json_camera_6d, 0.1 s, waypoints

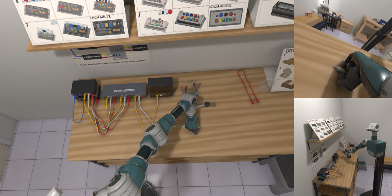R 313 190 1286, 33 43 84, -10 90 -42, 11, tips 17 28 106, 18 65 108, 7 43 74, -10 40 66, -22 39 60. Base. Camera 1276, -10 -41 -91
{"arm": {"position": [0.313, 0.190, 1.286], "rotation": [0.938, -0.054, -0.342, -0.101, 0.902, -0.419], "gripper": 0.011, "thumb": [0.017, 0.028, 0.106], "index": [0.018, 0.065, 0.108], "middle": [0.007, 0.043, 0.074], "ring": [-0.010, 0.040, 0.066], "little": [-0.022, 0.039, 0.060]}, "base": [0.000, 0.000, 0.000]}

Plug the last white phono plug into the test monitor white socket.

{"arm": {"position": [0.313, 0.191, 1.289], "rotation": [0.941, -0.064, -0.332, -0.086, 0.904, -0.418], "gripper": 0.011, "thumb": [0.017, 0.028, 0.106], "index": [0.017, 0.066, 0.108], "middle": [0.007, 0.043, 0.074], "ring": [-0.010, 0.040, 0.066], "little": [-0.021, 0.039, 0.060]}, "base": [0.000, 0.000, 0.000]}
